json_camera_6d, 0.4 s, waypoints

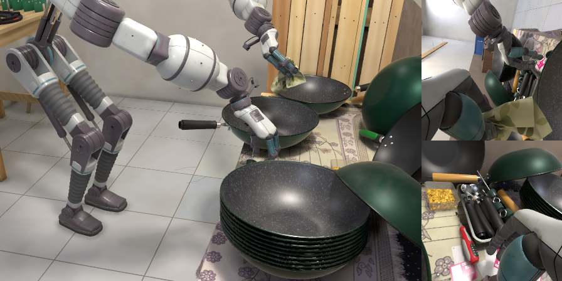R 170 42 1465, 8 81 58, 62 42 -67, 42, tips 21 26 154, 31 88 156, 6 89 155. L 277 -241 1599, 67 74 -2, 30 -24 92, 0, tips 18 -49 153, 29 -62 155, 5 -61 155. Base. Camera 1347, 2 -89 -46
{"right": {"position": [0.170, 0.042, 1.465], "rotation": [0.783, -0.415, 0.464, 0.617, 0.416, -0.668], "gripper": 0.042, "thumb": [0.021, 0.026, 0.154], "index": [0.031, 0.088, 0.156], "middle": [0.006, 0.089, 0.155]}, "left": {"position": [0.277, -0.241, 1.599], "rotation": [-0.682, 0.625, 0.380, 0.297, -0.238, 0.925], "gripper": 0.000, "thumb": [0.018, -0.049, 0.153], "index": [0.029, -0.062, 0.155], "middle": [0.005, -0.061, 0.155]}, "base": [0.000, 0.000, 0.000]}

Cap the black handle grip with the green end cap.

{"right": {"position": [0.127, 0.047, 1.441], "rotation": [0.504, -0.735, 0.454, 0.816, 0.233, -0.529], "gripper": 0.056, "thumb": [0.022, 0.020, 0.153], "index": [0.029, 0.096, 0.154], "middle": [0.006, 0.096, 0.155]}, "left": {"position": [0.277, -0.242, 1.600], "rotation": [-0.682, 0.625, 0.380, 0.296, -0.238, 0.925], "gripper": 0.000, "thumb": [0.023, -0.069, 0.146], "index": [0.028, -0.048, 0.149], "middle": [0.007, -0.054, 0.151]}, "base": [0.000, 0.000, 0.000]}
